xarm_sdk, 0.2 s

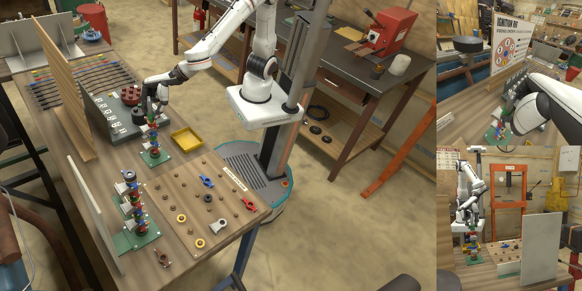R 631 187 241, 31 24 -92, 62 -79 0, 11, tips 22 45 176, 22 90 178, 10 64 89, -14 61 79, -31 59 72. Base. Camera 755 1105 983, -30 -64 -71, -93 35 8
arm.set_servo_cartesian([631.0, 186.7, 240.8, 179.9, -22.9, 38.0])
arm.set_gripper_position(67)
arm.move_thumb(21.8, 45.0, 176.2)
arm.move_index(22.0, 90.0, 177.8)
arm.move_middle(9.6, 63.8, 88.7)
arm.move_ring(-14.3, 60.6, 79.3)
arm.move_little(-31.2, 59.4, 72.2)
base.move(0.0, 0.0, 0.0)

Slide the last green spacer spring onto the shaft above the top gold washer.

arm.set_servo_cartesian([630.6, 186.3, 230.3, 179.9, -22.8, 37.1])
arm.set_gripper_position(0)
arm.move_thumb(22.1, 50.6, 174.9)
arm.move_index(22.2, 84.8, 176.4)
arm.move_middle(9.6, 63.9, 88.6)
arm.move_ring(-14.6, 60.7, 79.3)
arm.move_little(-30.4, 58.8, 72.7)
base.move(-0.1, 0.0, 0.0)
